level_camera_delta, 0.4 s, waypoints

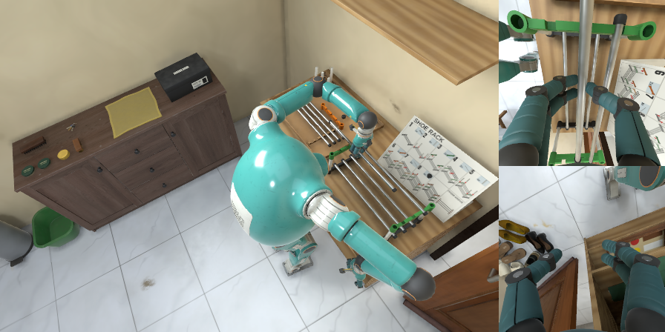R 284 1479 301, -2 100 1, -13 -2 99, 59, tips 0 -39 145, 12 37 146, -12 37 146. L 353 1174 780, 5 100 3, 89 -6 45, 8, tips 0 13 144, 12 -12 146, -12 -12 146. Base. Camera 2115, -12 84 53, 99 14 0

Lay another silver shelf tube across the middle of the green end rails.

R500500500500500500501t500500500i500500500m500500500 L549498414497501504492t500477488i500519491m500519491 B500500500
